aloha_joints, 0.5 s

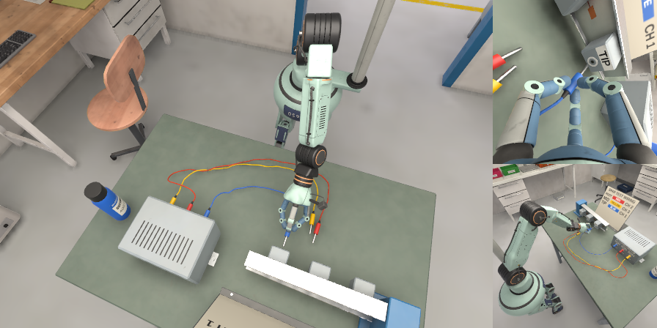R joints -16 32 104 41 -19 28, 665 139 82, 79 2 -61, 33 -86 39, 14, tips 0 -16 146, 11 6 145, -13 8 146. Torso joints 292. Base. Camera 955 168 1005, -43 -24 -87, -38 92 -7
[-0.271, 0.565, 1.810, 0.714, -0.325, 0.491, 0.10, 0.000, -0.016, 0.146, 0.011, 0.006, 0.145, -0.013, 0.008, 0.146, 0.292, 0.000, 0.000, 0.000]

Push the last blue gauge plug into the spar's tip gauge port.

[-0.255, 0.582, 1.780, 0.675, -0.313, 0.509, 0.00, 0.000, -0.013, 0.145, 0.011, 0.006, 0.145, -0.011, 0.004, 0.145, 0.292, 0.000, 0.000, 0.000]
